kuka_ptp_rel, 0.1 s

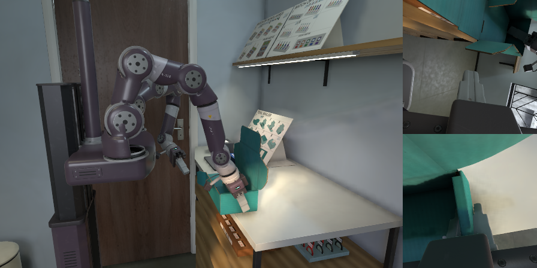R joints -7 16 77 72 20 -9 -13, 455 -150 903, 41 -1 -91, -1 -100 0, 14. L joints 46 63 17 125 -94 -53 47, 294 178 932, 35 -78 -52, 0 -56 83, 0. Torso joints 822. Base. Camera 115 -953 1363, 21 95 -22, 98 -22 0

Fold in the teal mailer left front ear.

R: PTP_REL {A1 -0.03, A2 -0.06, A3 0.04, A4 0.05, A5 0.03, A6 -0.04, A7 0.00}
R: GRIP(10.9)
L: PTP_REL {A1 -6.82, A2 0.60, A3 1.69, A4 -0.51, A5 7.03, A6 -3.79, A7 -1.71}
L: GRIP(1.2)
